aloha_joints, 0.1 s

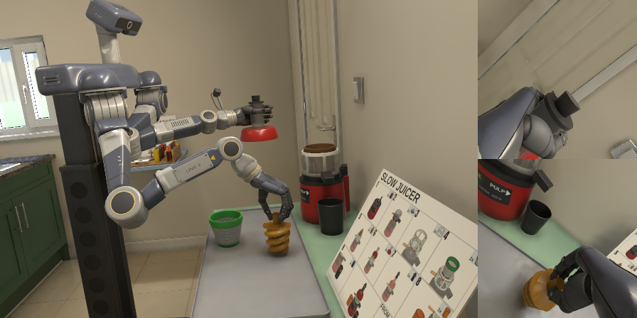R joints 56 40 -68 96 30 -73 15, 537 -233 120, 0 0 -100, 99 12 0, 13, tips 16 32 124, 21 59 125, 4 61 126, -12 54 122, -28 56 109. L joints -89 66 98 119 -16 -5 39, 536 176 387, 99 -17 0, -17 -98 -4, 6, tips 15 -28 121, 21 -52 124, 4 -45 121, -12 -50 122, -27 -54 107. Torso joints 594. Base. Camera 558 -1257 502, -11 97 -20, 99 9 -10
[-1.560, 1.154, 1.717, 2.082, -0.279, -0.084, 0.686, 0.06, 0.015, -0.028, 0.121, 0.021, -0.052, 0.124, 0.004, -0.045, 0.121, -0.012, -0.050, 0.122, -0.027, -0.054, 0.107, 0.974, 0.691, -1.194, 1.682, 0.515, -1.270, 0.256, 0.14, 0.016, 0.032, 0.124, 0.021, 0.059, 0.125, 0.004, 0.061, 0.126, -0.012, 0.054, 0.122, -0.028, 0.056, 0.109, 0.594, 0.000, 0.000, 0.000]

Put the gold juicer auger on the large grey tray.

[-1.560, 1.161, 1.714, 2.085, -0.284, -0.087, 0.682, 0.00, 0.015, -0.049, 0.116, 0.020, -0.038, 0.118, 0.004, -0.045, 0.121, -0.012, -0.050, 0.122, -0.026, -0.052, 0.106, 0.982, 0.671, -1.212, 1.666, 0.497, -1.241, 0.249, 0.00, 0.017, 0.050, 0.117, 0.020, 0.048, 0.121, 0.005, 0.052, 0.122, -0.012, 0.054, 0.122, -0.028, 0.056, 0.109, 0.593, 0.000, 0.000, 0.000]
